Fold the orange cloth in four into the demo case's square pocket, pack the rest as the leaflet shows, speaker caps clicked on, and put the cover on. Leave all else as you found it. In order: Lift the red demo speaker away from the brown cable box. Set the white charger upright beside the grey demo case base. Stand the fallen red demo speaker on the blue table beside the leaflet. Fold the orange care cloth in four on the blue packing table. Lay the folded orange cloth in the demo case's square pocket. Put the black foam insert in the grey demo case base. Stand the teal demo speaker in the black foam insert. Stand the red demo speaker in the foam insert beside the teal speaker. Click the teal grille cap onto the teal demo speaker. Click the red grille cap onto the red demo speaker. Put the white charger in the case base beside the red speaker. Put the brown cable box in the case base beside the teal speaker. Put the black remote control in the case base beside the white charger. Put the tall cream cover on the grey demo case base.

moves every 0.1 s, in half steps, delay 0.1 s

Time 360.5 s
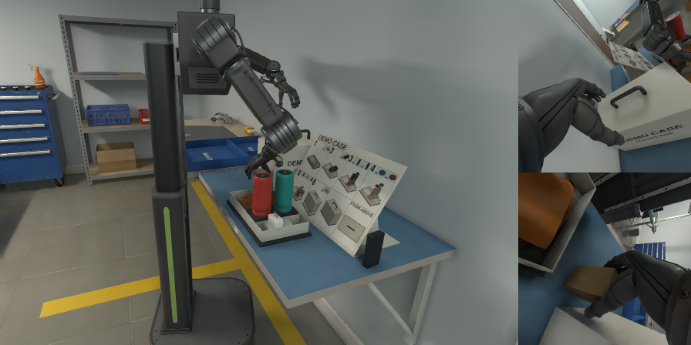C521 R503624559516586548401516504072t513497605i518581605m503581605r489581602l477578591e515556470 L534561620512598484440520578072t513503604i518419605m503419605r490418602l477418589e450494661

Rt500503500i500496500m500495500r500495500l500495501
Rt500503500i500495500m500495500r500495500l500495500
Rt500503500m500495500r500495500
Rt500503500i500496500m500495500r500495500l499496500
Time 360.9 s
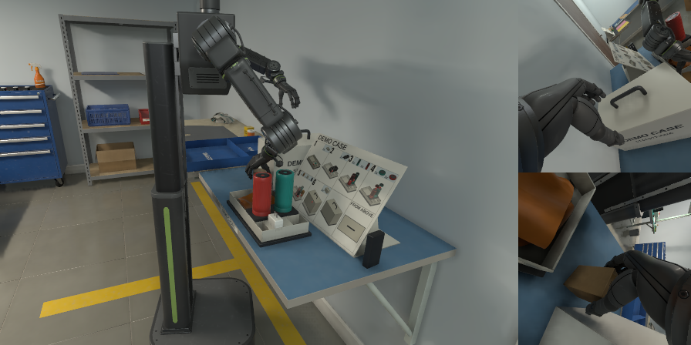C521 R503624559516586548401516504061t513501605i518575605m503575605r489575602l477571592e515556470 L534561620512598484440520578072t513503604i517419605m503419605r490418602l477418589e450494661

Rt500503500i500495500m500495500r500495500l500495500
Rt500503500i500495500m500495500r500495500l500495500
Rt500503500i500495500m500495500r500495500l500496500
Rt499498500i500495500m500495500r500495500l500495500
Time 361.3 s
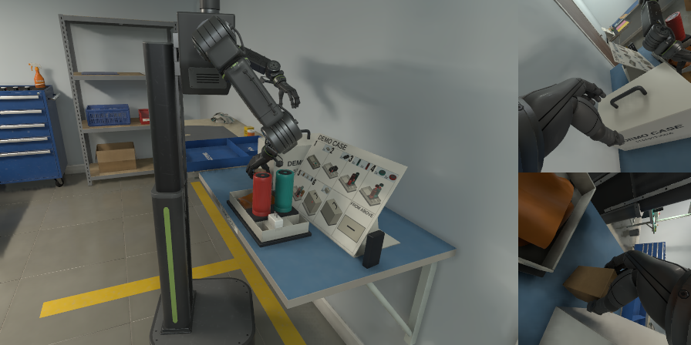C521 R503624559516586548401516504053t513504605i518570605m503570605r489570602l477566592e515556470 L534561620512598484440520578072t513503604i518419605m503419605r490418602l477418589e450494661

Rt499502500i500499500m500499500r500496500l500501500
Rt500509500i500498500l500502500
Rt500517499i499496499m500499499l500502500
Ri499494499m500497499r500497499
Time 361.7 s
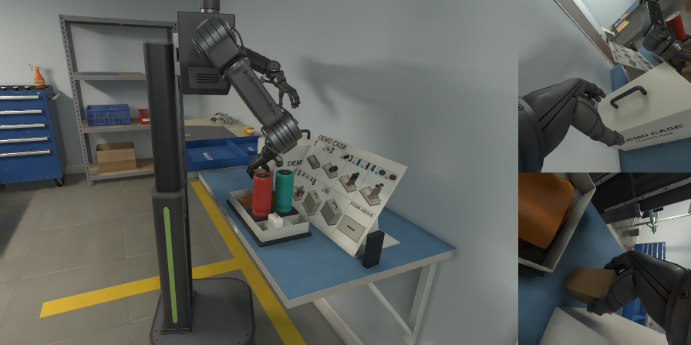C521 R503624559516586548401516504050t513506605i518568606m503568606r489566602l477566592e515556470 L534561620512598484440520578072t513503604i518419605m503419605r490418602l477418589e450494661

Rt500515499i500490499m500493499l500498500
Ri500489499m501492499l500496500
hold
Rm500494499
Rl500499500
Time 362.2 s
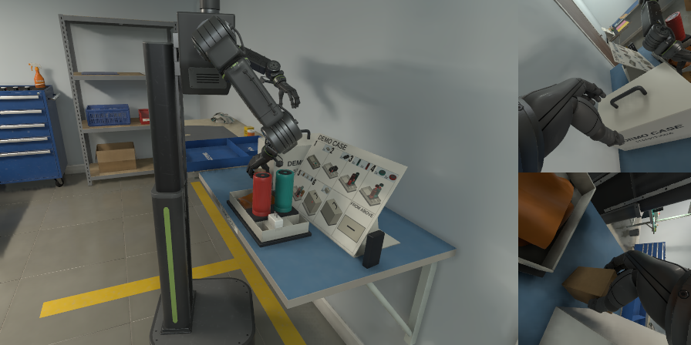C521 R503624559516586548401516504046t514508605i518567605m503566605r489565602l477563592e515556470 L534561620512598484440520578072t513503604i518419605m503419605r490418602l477418589e450494661

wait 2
R497466496500498500500
R499430492
R502396477502494498500t499515498i500491499
R506382463502492498500
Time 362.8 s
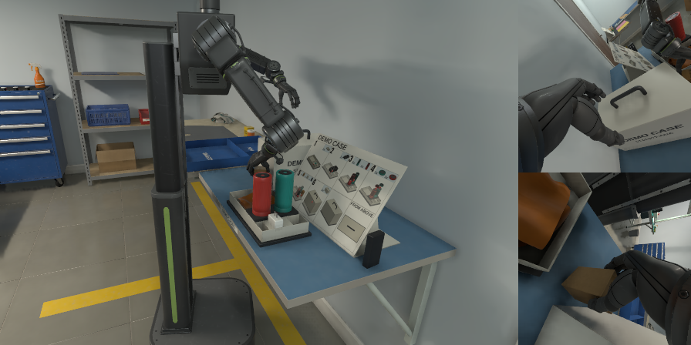C521 R503619559515586548401516503046t514508605i517567605m503566605r489565602l477563592e517554469 L534561620512598484440520578072t513503604i518419605m503419605r490418602l477418589e450494661

R511376447501492496500e539442441
R516378438501492496500
R521382430501492496500
R524388425501492496500
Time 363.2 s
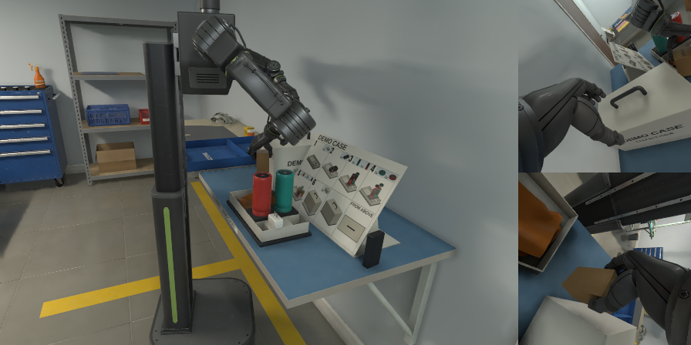C521 R505596550515585550402518499046t514508604i518567605m503566605r489565602l477563592e524543456 L534561620512598484440520578072t513503604i518419605m503419605r490418602l477418589e450494661

R529394418501490496500
R532398415501490496500
R536402411501490496500e502414418
R539406406501490496500e496402417
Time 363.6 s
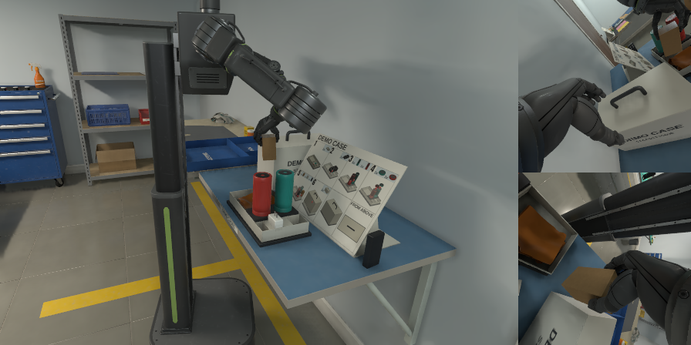C521 R511578536515584552403521494046t514508604i518567605m503566605r489565602l477563592e525531442 L534561620512598484440520578072t513503604i518419605m503419605r490418602l477418589e450494661

R544412401501490496500t498515499e488390415
R548418399502490498500e476390419
R549426396502490498500e465392423
R553432394502488498500e455396428
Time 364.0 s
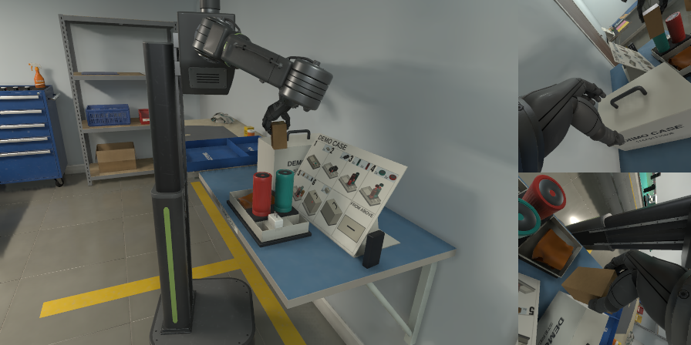C521 R519563520514583553404524488047t513508604i518566605m503566605r489565602l477563592e522512428 L534561620512598484440520578072t513503604i518419605m503419605r490418602l477418589e450494661

R554442389502488498500e449406440
R558452385502486500500e449420450
R559466381500486502500e451434460 Le502502500
R557484379499484504500e461430474
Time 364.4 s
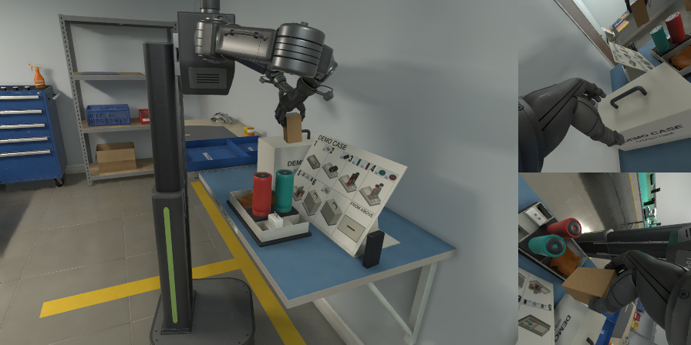C521 R528554503511583555405525482047t513507604i518566605m503566605r489565602l476563592e515500420 L534561620512598484440520578072t513503604i517419605m503419605r490418602l477418589e450494661

R551514382497482507500e480432489
R540546388495480507500e499438504
R523580407495482507500e517472515
R506604428493484507500
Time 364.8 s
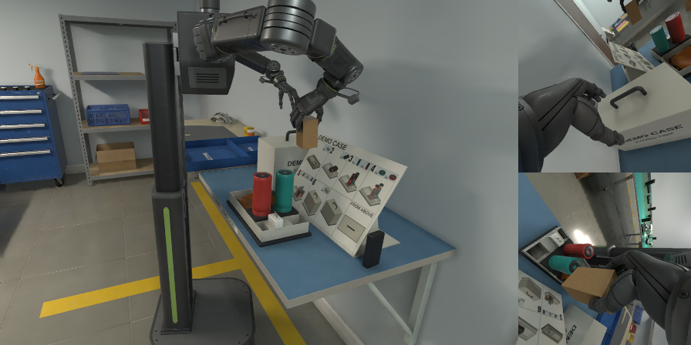C521 R537557482501583555407521471047t513507604i518566605m503566605r489565602l476563592e511488417 L534561620512598484440520578072t513503604i518419605m503419605r490418602l477418589e450494661

R490622453493488507500
R481630473495490505500
R475632486494494503500
R475632494
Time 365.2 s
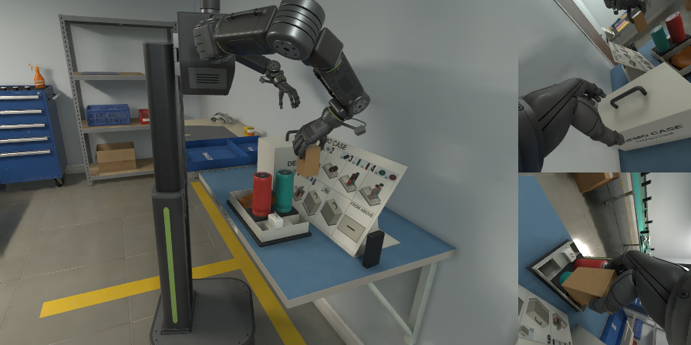C521 R537575474494585553408516464047t513507604i518566605m503566605r489565602l476563592e515492419 L534561620512598484440520578072t513503604i518419605m503419605r490418602l477418589e450494661

R477632498496500501500
R484628499498500500500e526582532
R488612500e512582524
R492590499
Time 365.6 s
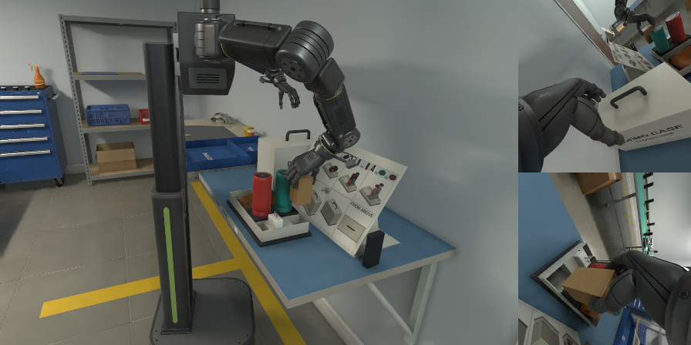C521 R533598474492586551408514462047t513507604i518566605m503566605r489565602l476563592e521504425 L534561620512598484440520578072t513503604i518419605m503419605r490418602l477418589e450494661

R496554499
R498524498
hold
hold
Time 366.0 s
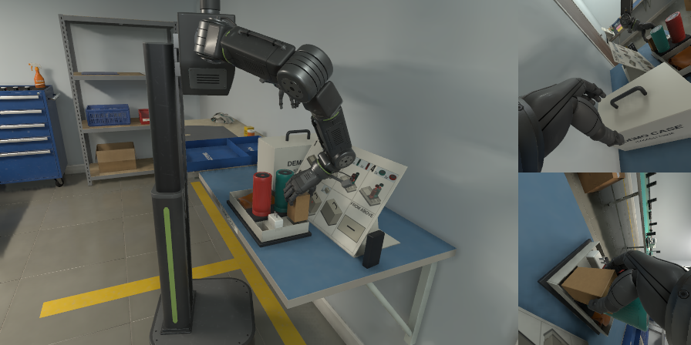C521 R533610474492586551408514462047t513507604i518566605m503566605r489565602l476563592e522513428 L534561620512598484440520578072t513503604i518419605m503419605r490418602l477418589e449495661

hold
hold
R498500500500500502500
R498502500498502502500
R498502500498502502500t500516499
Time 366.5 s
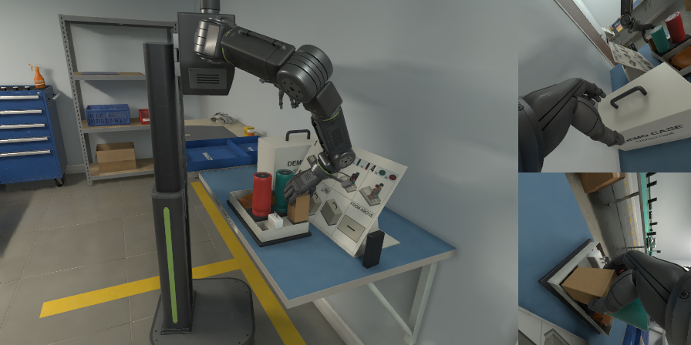C521 R533610474492586551408514462047t513507604i518566605m503566605r489565602l476563592e522513428 L534561620512598484440520578072t513503604i518419605m503419605r490418602l477418589e450495661

R498504500
R498508500
R498510500
R498512498
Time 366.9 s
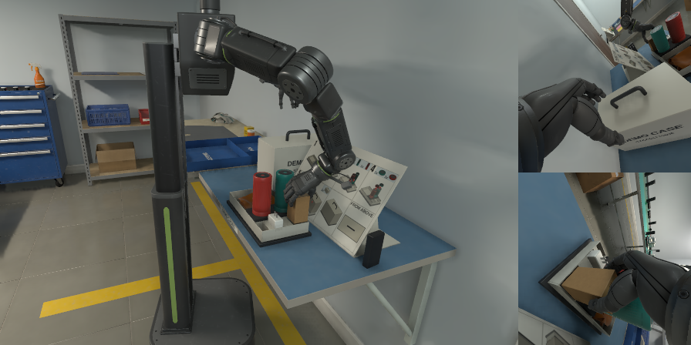C521 R533612474492586550408513463046t513508604i518566605m503566605r489565602l476563592e523514429 L534561620512598484440520578072t513503604i518419605m503419605r490418602l477418589e450495661

R498512498
R498512498
R498512500
R498512500
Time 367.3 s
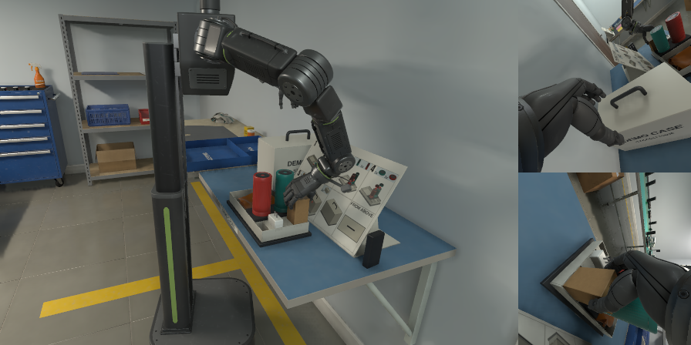C521 R533614474492586551408513463046t513508604i518566605m503566605r489565602l476563592e523515430 L534561620512598484440520578072t513503604i518419605m503419605r490418602l477418589e450495661

R498512498
R498512498
R498512498
R498512500
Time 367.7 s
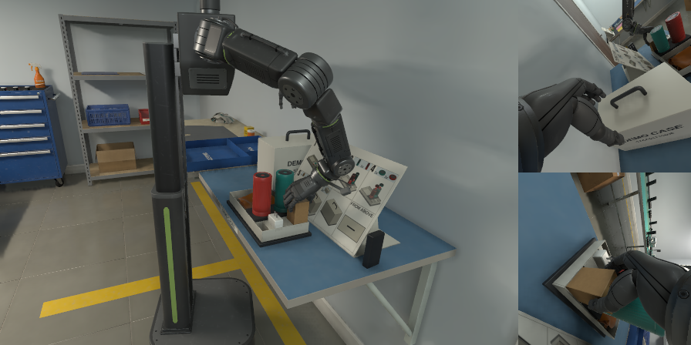C521 R533616474492586551408513463046t513508604i518566605m503566605r489565602l476563592e523517430 L534561620512598484440520578072t513503604i518419605m503419605r490418602l477418589e450495661

R500512498
R498512498
R498512498
R498512498
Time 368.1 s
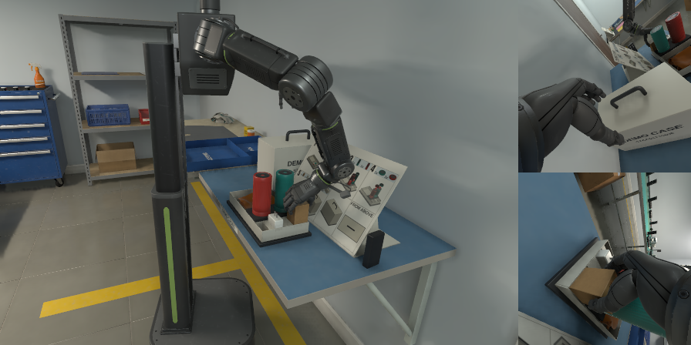C521 R533618474492586551408513463046t513508604i518566605m503566605r489565602l476563592e523519432 L534561620512598484440520578072t513503604i518419605m503419605r490418602l477418589e450495661

R500512498
R498512498
R498512500
R498512500
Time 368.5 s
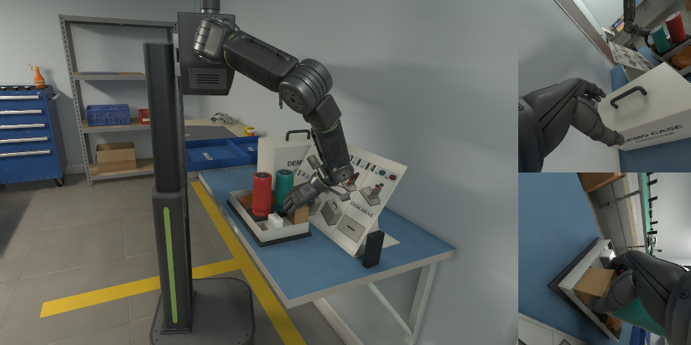C521 R533620474492586551408513463046t513508604i518566605m503566605r489565602l477563592e524520432 L534561620512598484440520578072t513503604i518419605m503419605r490418602l477418589e450495661

R498500498
R498498498
hold
hold
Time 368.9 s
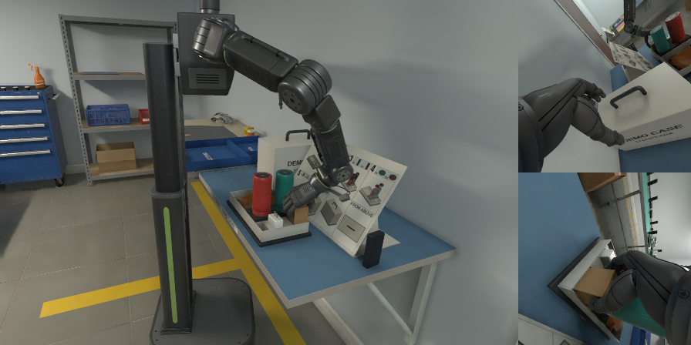C521 R533621474492586550408513463046t513508604i517566605m503566605r489565602l476563592e524520433 L534561620512598484440520578072t513503604i518419605m503419605r490418602l477418589e450495661

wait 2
Rt501515499r500498500
Rt500507500i500496500m500498500r500499500l500499500
R500500500t499500500i500501500m500501500r500500499l500501500
Rt500499500r500501500
Rt500499500i500501500m500502500r500502500l500502500
Rt500498500i500502500m500502500r500502500l500503500
Rt500497500i500503500m500503500r500503500l500504500
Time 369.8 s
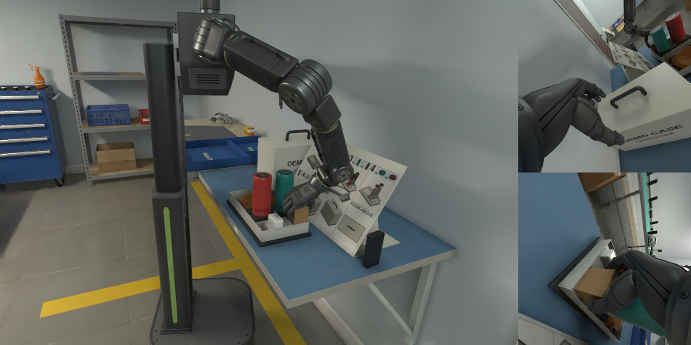C521 R533621474492586550408513463052t513505604i517569605m503569605r489568602l476566592e524520433 L534561620512598484440520578072t513503604i518419605m503419605r490418602l477418589e450495661

Rt500493500i500509500m500509500r500510500l501510500
Rt500495500i500507500l501510499
Rt500499500m501505500
Rr501502500l500504499
hold
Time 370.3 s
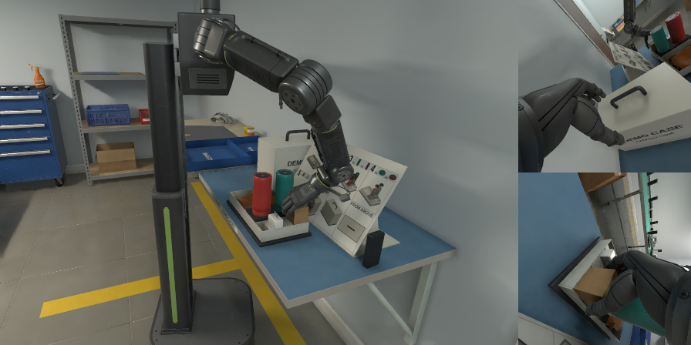C521 R533621474492586550408513463064t513500604i517577605m503577606r489577602l478575592e524520433 L534561620512598484440520578072t513503604i518419605m503419605r490418602l477418589e450495661

hold
hold
hold
R498484498
R498462498
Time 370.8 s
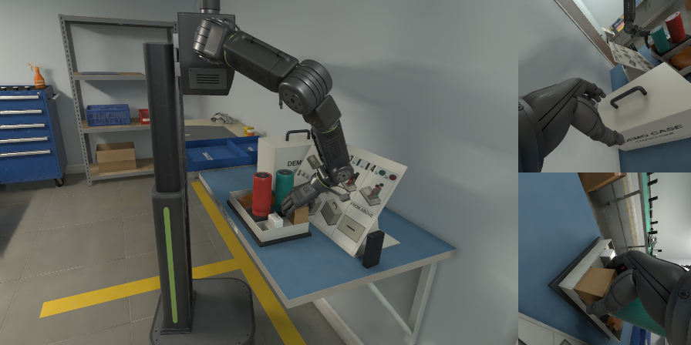C521 R533621474492586550408513463064t513501604i518577605m504577606r490577602l477579590e524520433 L534561620512598484440520578072t513503604i518419605m503419605r490418602l477418589e450495661

R498446498
R498442498
R498454498
hold
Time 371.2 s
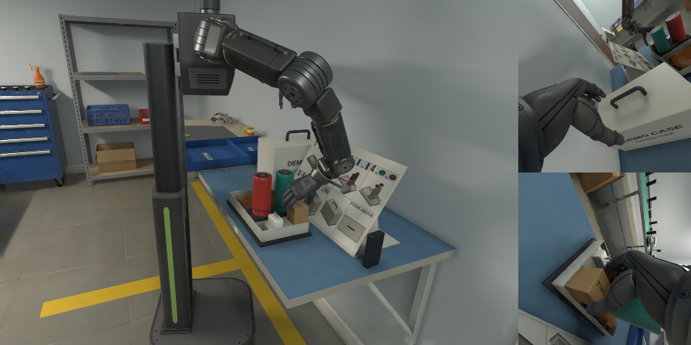C521 R533613474492586550408513463064t513501604i517577605m504577606r490577602l477579590e523515429 L534561620512598484440520578072t513503604i518419605m503419605r490418602l477418589e450495661

R498490500
R498498500500500502500
hold
hold
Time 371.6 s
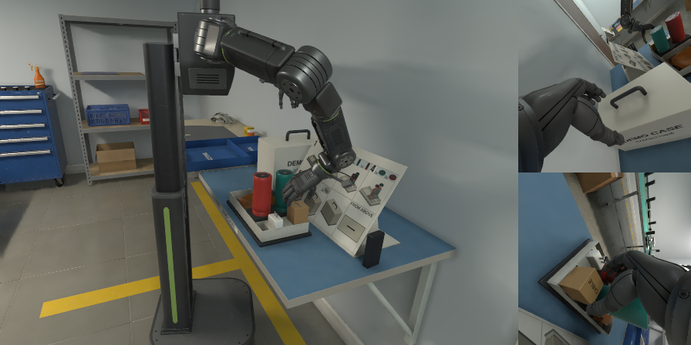C521 R533610474492586550408513463064t513501604i517577605m504577606r490577602l477579590e522513428 L534561620512598484440520578072t513503604i518419605m503419605r490418602l477418589e450495661

R497498496500502500500r500499500l500498501
R504486489498512498500t500506500i500494500m500495500r500494500l500491502
R513472480496524499500t500510500i500490500
R519460470492536499500t500505500i500496500m500495500r500494500l500494500
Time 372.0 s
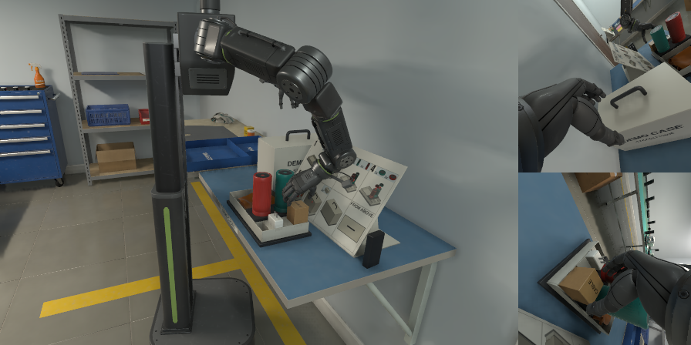C521 R533609473492586550407512465061t513502605i517575605m504576606r490575602l477576591e522513427 L534561620512598484440520578072t513503604i517419605m503419605r490418602l477418589e450495661

R524454461490542502500t500504500i500496500m500495500r500495500
R524454460490544504500t500501500i500499500m500499500
R525456457489544504500t500505500i500496500m500499500
R523462458489546506500t500501500i500499500m500497500
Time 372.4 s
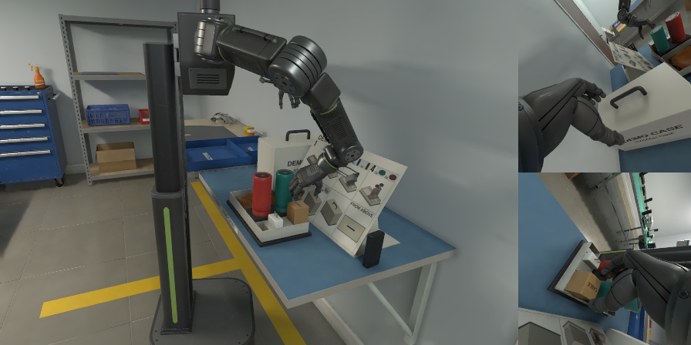C521 R538601467504589545401510490048t513509605i517568605m504570606r490568602l477570591e515507420 L534561620512598484440520578072t513503604i518419605m503419605r490418602l477418589e450495661

R524464460489546508500t500503500i500498500m500498500
R524468460489546508500t500509499i500495499m500496499
R524470461490544510500t500501500i500501500m500499500
R524474463490544510500t500498500i500502500e490484491
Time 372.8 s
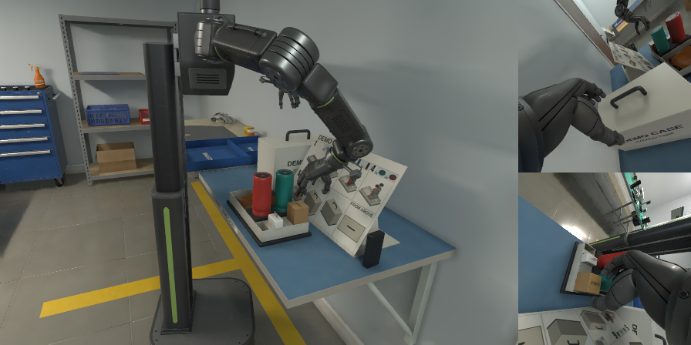C521 R543595459512592537402506517038t513516604i517564605m504567605r490568602l477570591e511505417 L534561620512598484440520578072t513503604i518419605m503419605r490418602l477418589e450495661

R523476466492544512500
R523480468492546512500
R523482468494546511500
R523484470494546511500
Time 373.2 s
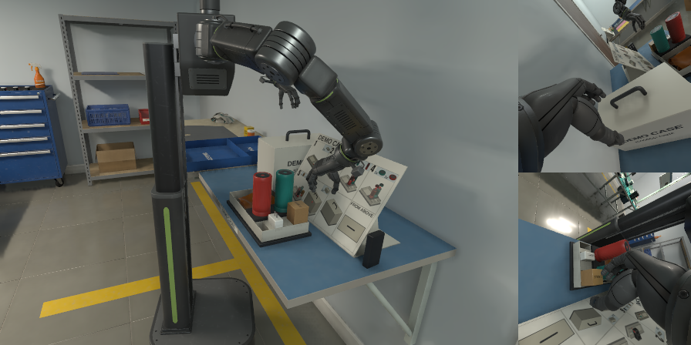C521 R547592454514595529408502539043t513512604i517567605m504567606r490568602l477570591e510503416 L534561620512598484440520578072t513503604i518419605m503419605r490418602l477418589e450495661

R523486470494544511500
R524488474494544513500
R522490474496544513500
R522492476498546512500
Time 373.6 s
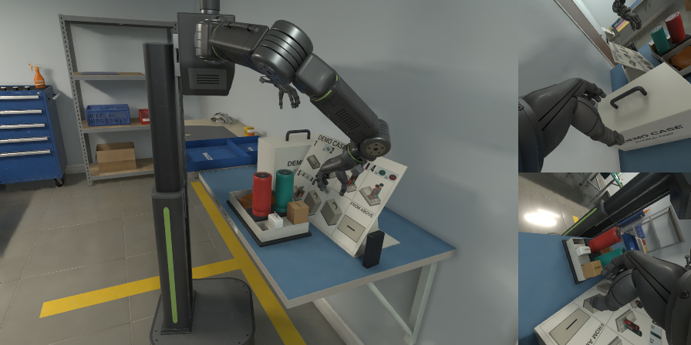C521 R552589448514597520424497565043t513512604i517567605m504567606r490568602l477570591e508503415 L534561620512598484440520578072t513503604i518419605m503419605r490418602l477418589e449495661

R522494476498546511500
R523496478498546511500
R521498480500546510500
R521500480500546512500
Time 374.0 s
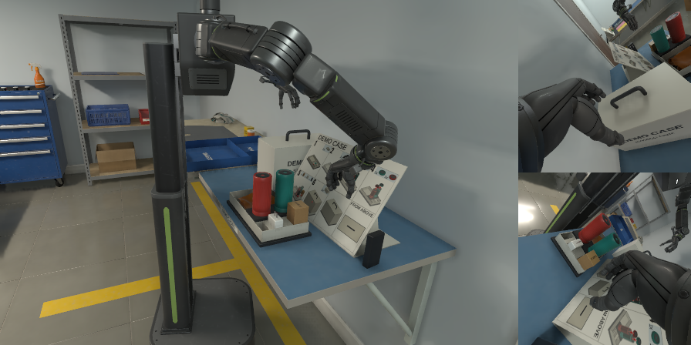C521 R556589444512598516442494581043t513512604i517567605m504567606r490568602l477570591e508503414 L534561620512598484440520578072t513503604i518419605m503419605r490418602l477418589e449495661

R521500482502546512500
R522502484502546512500
R522502484502546510500
R520504486502546510500
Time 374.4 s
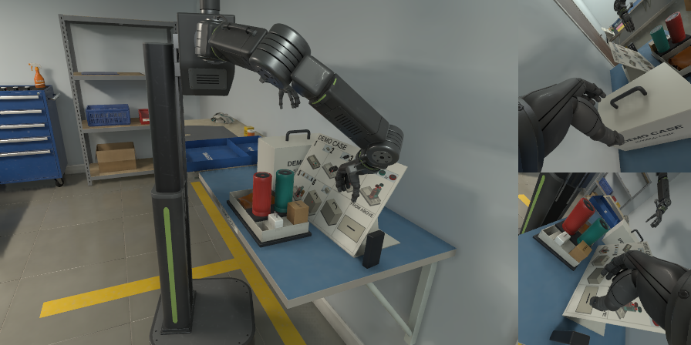C521 R560589441509599514468490594043t513512604i517567605m504567606r490568602l477570591e507504414 L534561620512598484440520578072t513503604i518419605m503419605r490418602l477418589e449495661

R520504486501546508500
R518506489503546508500e498500498
R520506488503546508500
R518506489503546508500
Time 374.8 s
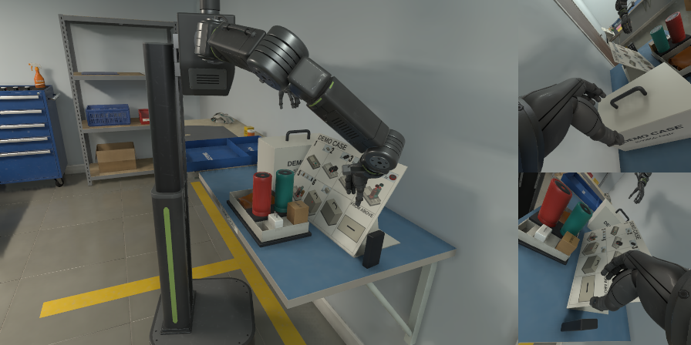C521 R564590439506599513499487599043t513512604i517567605m504567606r490568602l477570591e506505414 L534561620512598484440520578072t513503604i517419605m503419605r490418602l477418589e450495661

R518508489503546508500
R517508491505546505500
R517510491505546505500
R517510493503546506500
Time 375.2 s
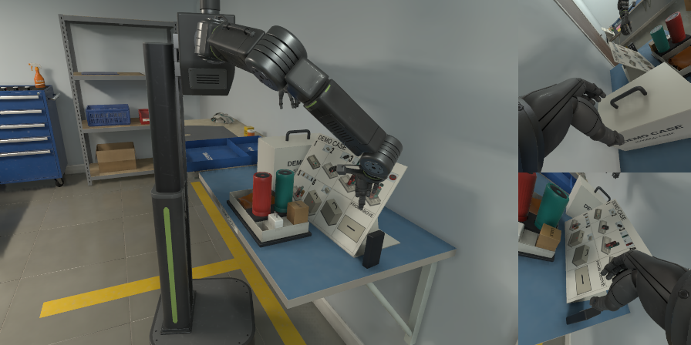C521 R568591437505599514527486595043t513512604i517567605m504567606r490568602l477570591e504506413 L534561620512598484440520578072t513503604i517419605m503419605r490418602l477418589e450495661

R517510493503546506500
R517510495503546506500
R515510495505548505500
R513512496505548505500
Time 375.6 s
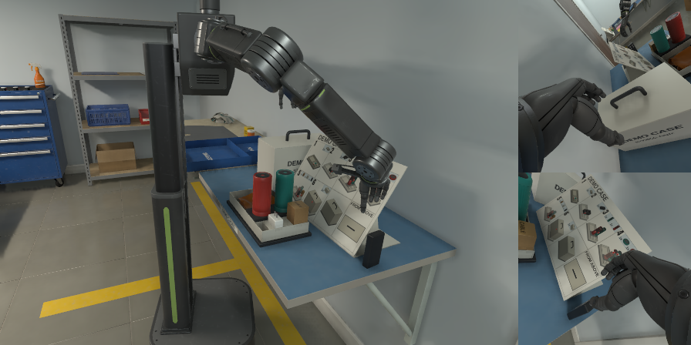C521 R571594436505599514553485584043t513512604i517567605m504567606r490568602l477570591e503506412 L534561620512598484440520578072t513503604i517419605m503419605r490418602l477418589e450495661

R513512496503546506500
R514512498503546504500
R514512500503546504500
R514512500503546504500
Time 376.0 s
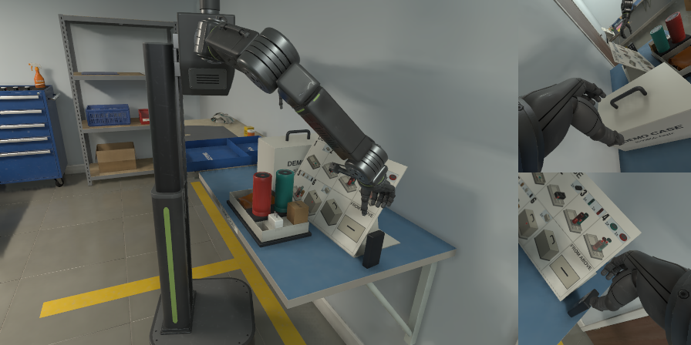C521 R574596435506599515575486565043t513512604i517567605m504567606r490568602l477570591e501507411 L534561620512598484440520578072t513503604i518419605m503419605r490418602l477418589e450495661

R514512498503548506500
R512512498503548506500
R510510500505548503500
R510510500505546503500
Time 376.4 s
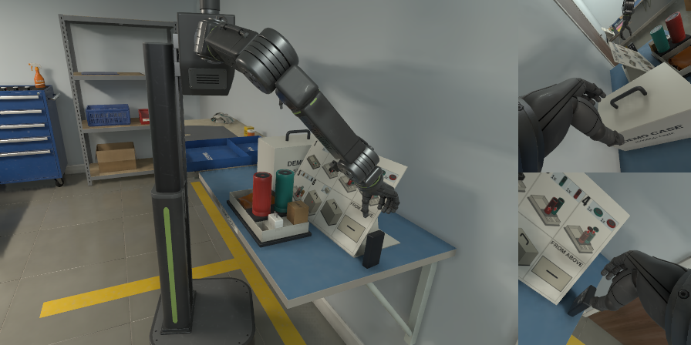C521 R577598435507599515591488541043t513512604i517567605m504567606r490568602l477570591e501507411 L534561620512598484440520578072t513503604i518419605m503419605r490418602l477418589e450495661

R510510500503546504500
R510510500503546506500
R508510501503546504500
R506510501503546504500
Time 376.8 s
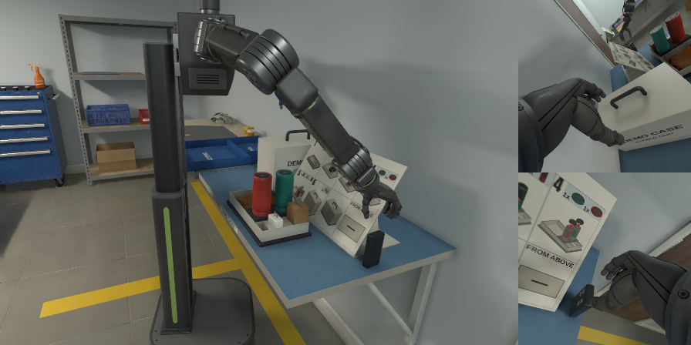C521 R579600435508599515599490514043t513512604i517567605m504567606r490568602l477570591e502507412 L534561620512598484440520578072t513503604i517419605m503419605r490418602l477418589e450495661

R506510501505546503500
R506508501505546505500
R506510499505546505500
R506508501505548503500
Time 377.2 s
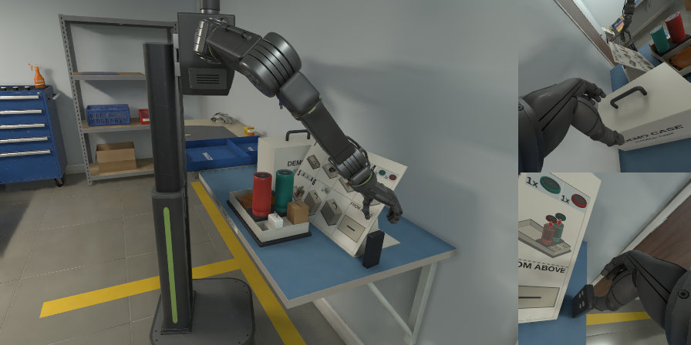C521 R581602435510598515599493486043t513512604i517567605m504567606r490568602l477570591e504509413 L534561620512598484440520578072t513503604i518419605m503419605r490418602l477418589e450495661

R504508501505548503500
R502506500505548503500
R500506500505546503500
R500506500507546503500
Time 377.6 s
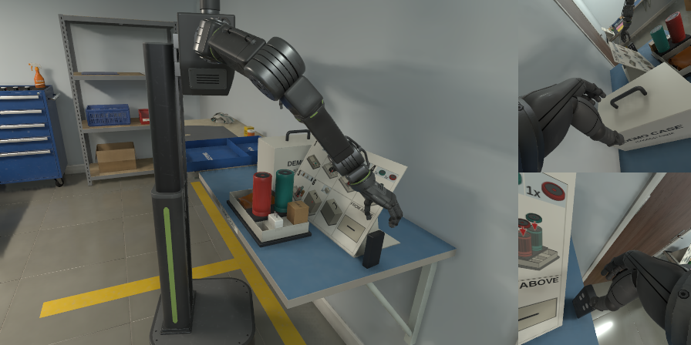C521 R582604435512598515591496458043t513512604i517567605m504567606r490568602l477570591e506511414 L534561620512598484440520578072t513503604i518419605m503419605r490418602l477418589e450495661

R500506498506546501500
R500506498506546501500
R498506498506546499500
R496508499506546499500
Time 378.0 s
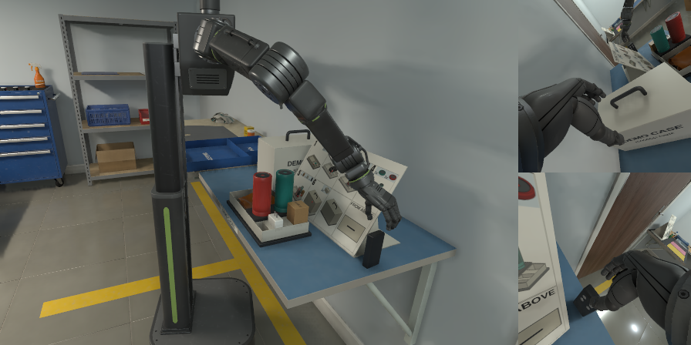C521 R582605435515598515575499434043t513512604i517567605m504567606r490568602l477570591e508513416 L534561620512598484440520578072t513503604i518419605m503419605r490418602l477418589e450495661

R496510499504546497500e519514517
R496512499504540497500e523510518
R498510498501532496500e517510515
R498508498502520498500
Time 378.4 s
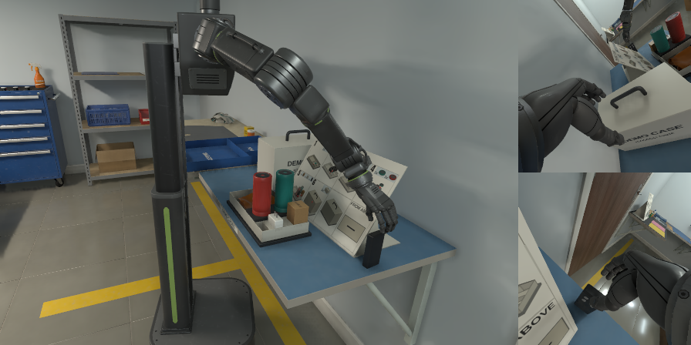C521 R582607435519597514558500418043t513512604i517567605m504567606r490568602l477570591e510515418 L534561620512598484440520578072t513503604i518419605m503419605r490418602l477418589e450495661

hold
hold
R498498500
hold
hold
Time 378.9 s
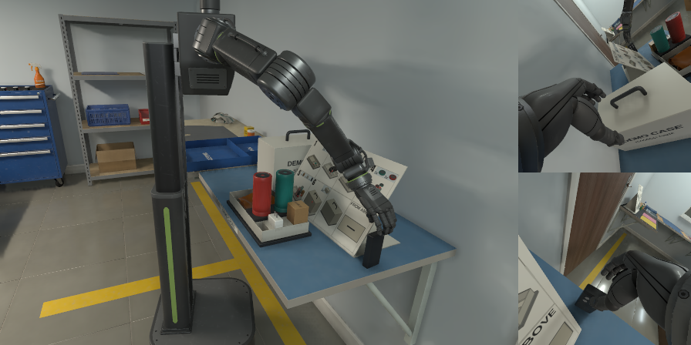C521 R582608435521597513550500414043t513512604i517567605m504567606r490568602l477570591e512516420 L534561620512598484440520578072t513503604i518419605m503419605r490418602l477418589e450495661

hold
hold
R498498500
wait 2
R496520501
R496540503
R496552503
R498550502
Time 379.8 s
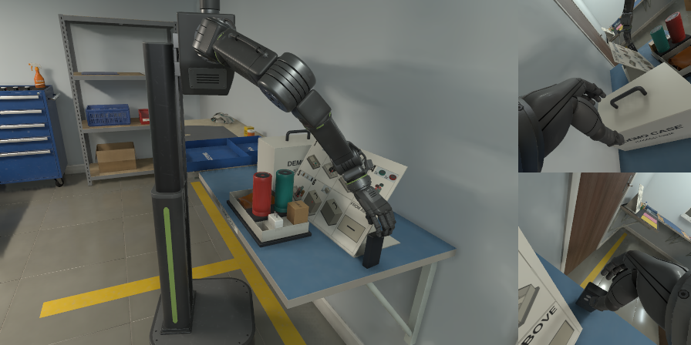C521 R582612435521597513551500414043t513512604i517567605m504567606r490568602l477570591e513519422 L534561620512598484440520578072t513503604i518419605m503419605r490418602l477418589e450495661

R498534500
hold
hold
hold
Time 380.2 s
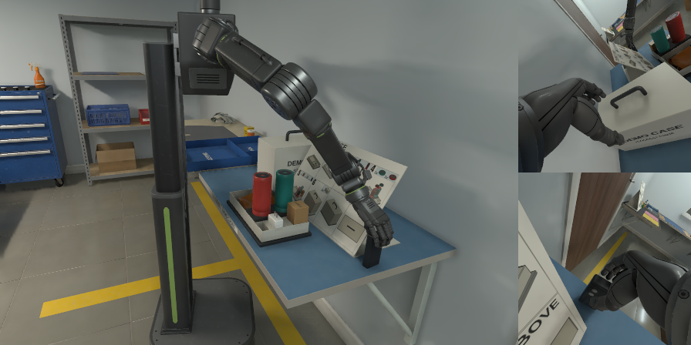C521 R582617435521597513550500414043t513512604i517567605m504567606r490568602l477570591e514522424 L534561620512598484440520578072t513503604i518419605m503419605r490418602l477418589e450495661

Rt500503500i500497500m500497500r500497500l500496500
Rt500505500i500495500m500494500r500495500l500494500
Ri500495500l500494500
Rt500504500i500495500m500494500r500495500l500494500
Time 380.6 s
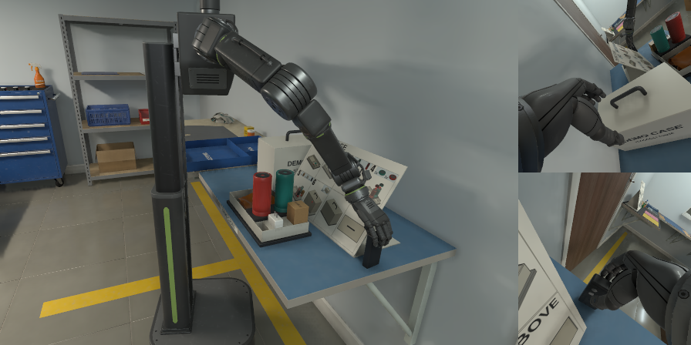C521 R582617435521597513550500414035t513516604i517563605m504562606r490564602l477564591e514522424 L534561620512598484440520578072t513503604i517419605m503419605r490418602l477418589e450495661

Rt500504500i500495500m500494500r500495500l500494500
Rt500504500i500495500m500494500l500494500
Rt500504500i500495500m500494500r500496500l500495500
Rt500504500i500495500m500494500r500496500l500495500
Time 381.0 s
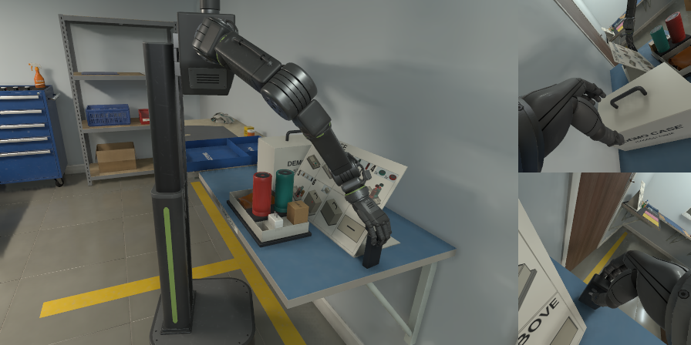C521 R582617435521597513550500414024t513520605i517557605m504555606r490559602l477557591e514522424 L534561620512598484440520578072t513503604i517419605m503419605r490418602l477418589e450495661

Rt500504500i500495500m500494500r500496500l500495500
Rt500505500i500495500r500496500l500495500
Rt499500500i500495500m500499499r500496500l500495500
Rt500506498i500497499m500496498r500494500l500495500
